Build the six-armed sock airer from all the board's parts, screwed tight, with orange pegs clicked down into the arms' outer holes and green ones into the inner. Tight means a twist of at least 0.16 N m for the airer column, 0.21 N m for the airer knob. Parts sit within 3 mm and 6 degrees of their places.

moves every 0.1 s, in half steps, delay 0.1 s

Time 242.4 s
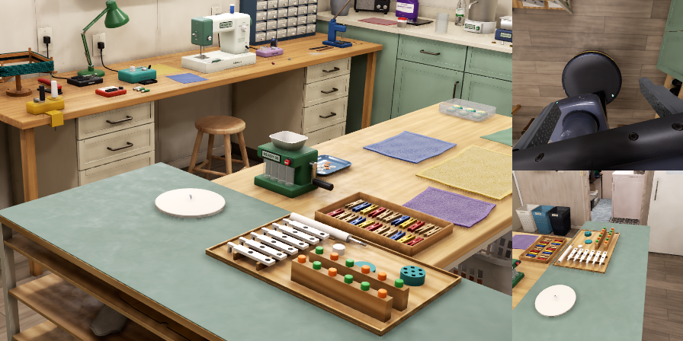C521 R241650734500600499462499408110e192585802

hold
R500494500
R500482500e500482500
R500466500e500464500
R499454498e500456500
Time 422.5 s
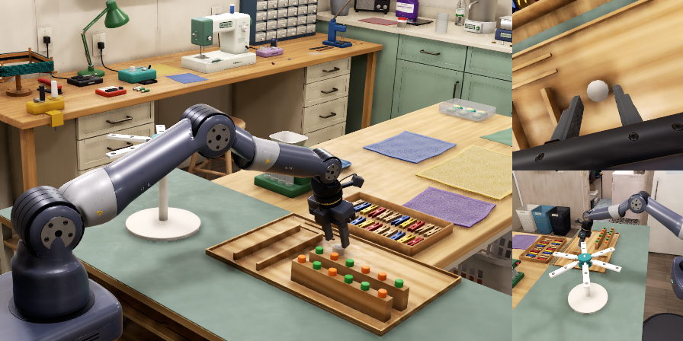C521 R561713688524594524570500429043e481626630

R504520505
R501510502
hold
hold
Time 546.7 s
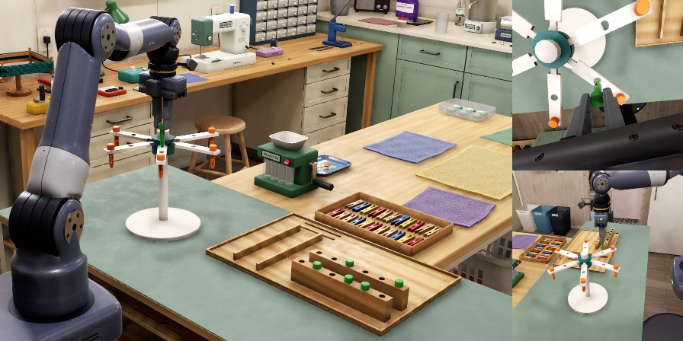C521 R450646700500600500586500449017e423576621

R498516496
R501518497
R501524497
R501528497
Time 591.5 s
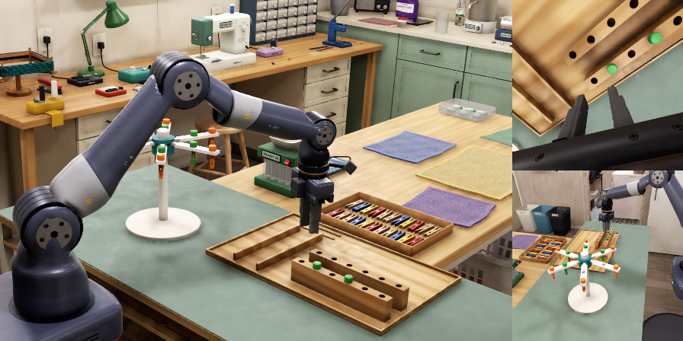C521 R540687646500600502546502411030e469594611

R522540476497508499500
R510532484
R503524492500502500500
R499514498
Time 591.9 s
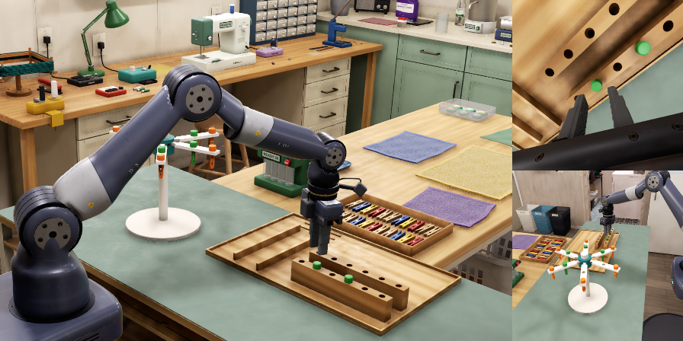C521 R544696642500600500541500409030e475600611

hold
hold
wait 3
R496498500
hold
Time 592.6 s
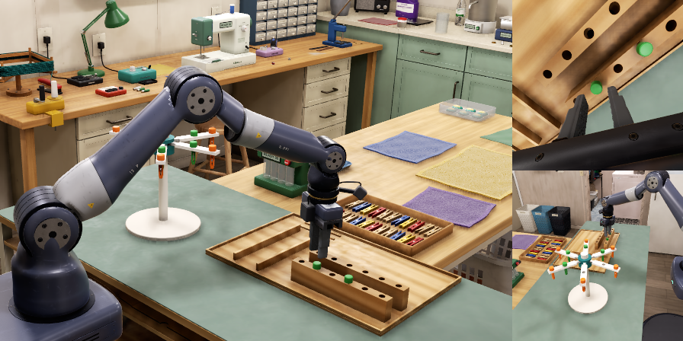C521 R544697642500600500541500409030e476601611

hold
hold
R498510501
R498522501
R498530501
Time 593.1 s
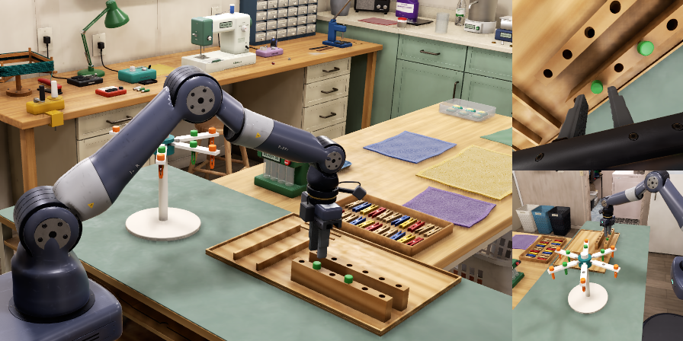C521 R544698642500600500541500409030e476601611

R500530500
R499526498
R499520498
R497510499
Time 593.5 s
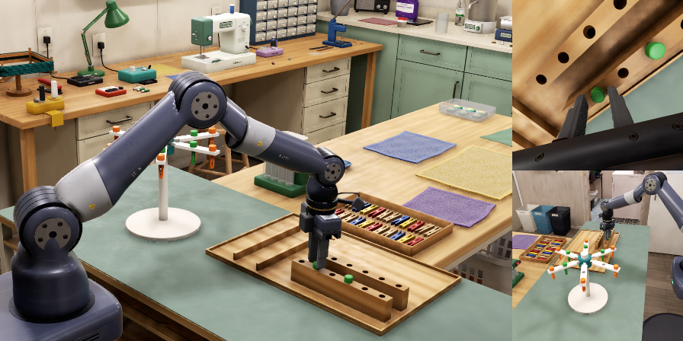C521 R544704642500600500541500409030e478604612

hold
hold
R499498498500500500483
hold
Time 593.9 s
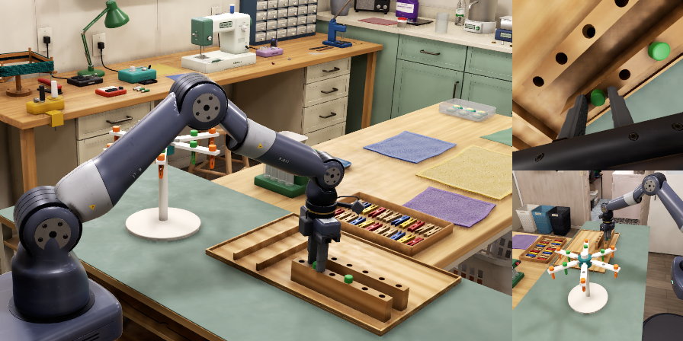C521 R544706642500600500541500409030e478604613

hold
hold
hold
hold
R499476498
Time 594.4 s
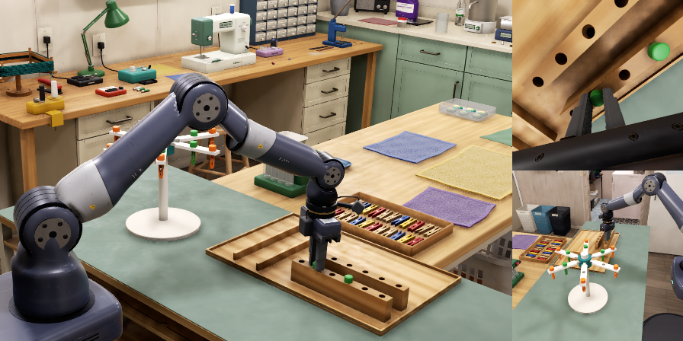C521 R544706642500600500541500409018e478604613

R497450499
R498414501
R495388503500496500500
R486372509500490500500
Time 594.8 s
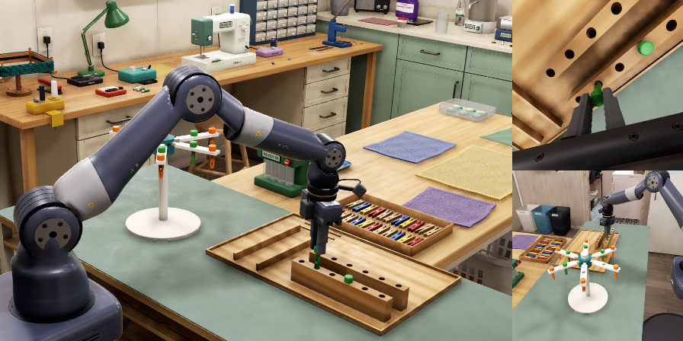C521 R544689643500600500542500409018e473598611

R478370515500484500500
R474368519500480500500
R468372522500478500500
R460374528500474500500
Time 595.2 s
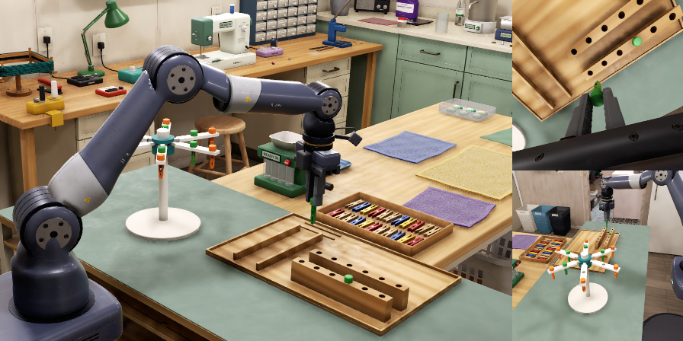C521 R540665646501600500552500415018e466591609

R450382534498472501500
R432400549499472503500
R416418561501472502500
R407442570500472500500
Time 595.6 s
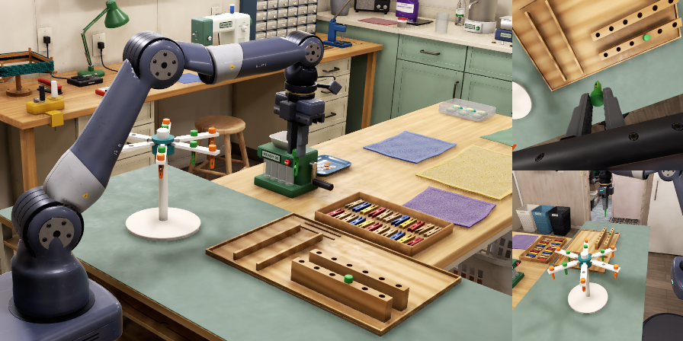C521 R525639657500600500571500429018e454583611

R400464573500474500500
R393482579501476502500
R391494579501476502500
R393500579500476500500
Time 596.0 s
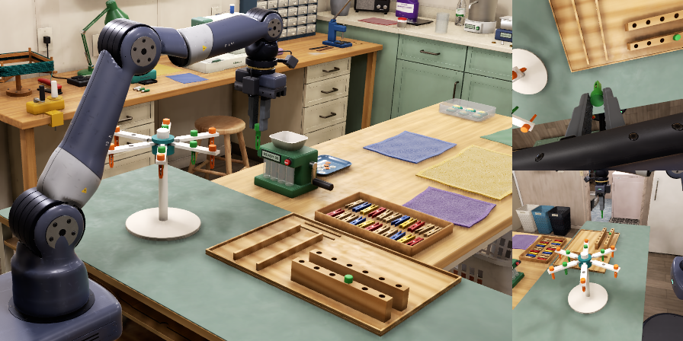C521 R505634672500600500582500442018e445579614

R393500579502476499500
R391498579503476501500
R393498579501478502500
R393500579501478502500
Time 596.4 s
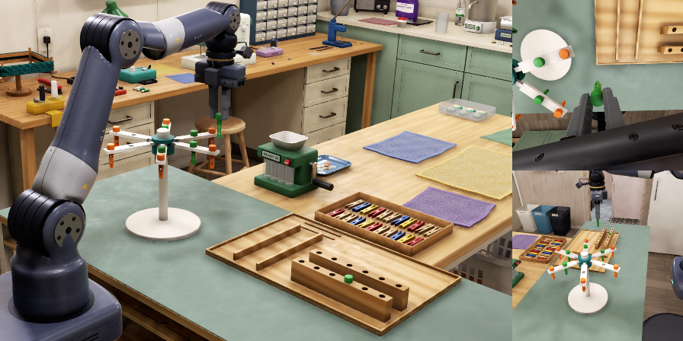C521 R482634690500600500591500458018e436578619

R393500579501476502500
R393500579500476500500
R391500579500476500500
R393504579501476502500
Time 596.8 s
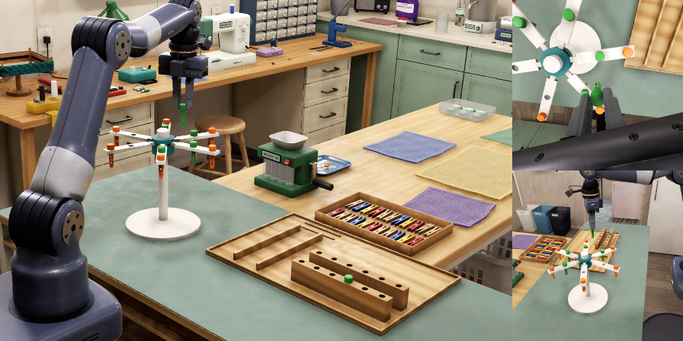C521 R459635708501600499597499475018e429581628

R397508577501478502500
R401516573501478502500
R410522567502478499490
R432528547502484499500
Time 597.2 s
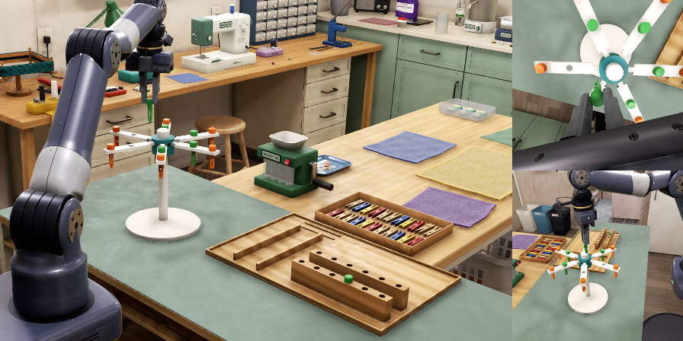C521 R437637725500600499600500491018e422589641

R452530534501488502500
R475528516501494502500
R488524508
R496512500502498499500
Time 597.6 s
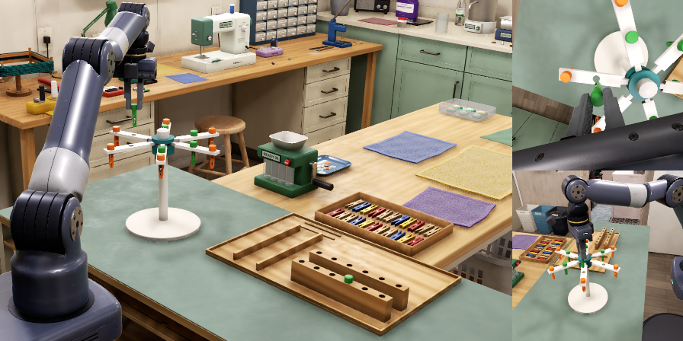C521 R427644732500600500600500499017e418595649

hold
hold
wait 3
R502498495
R504498494
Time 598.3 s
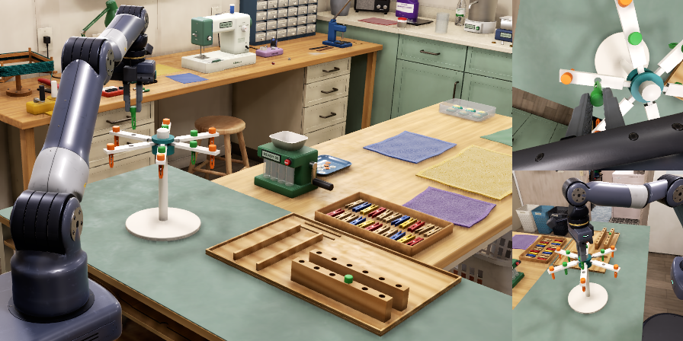C521 R427645732500600500600500500017e418595649

hold
R501498497
hold
hold
R498506496
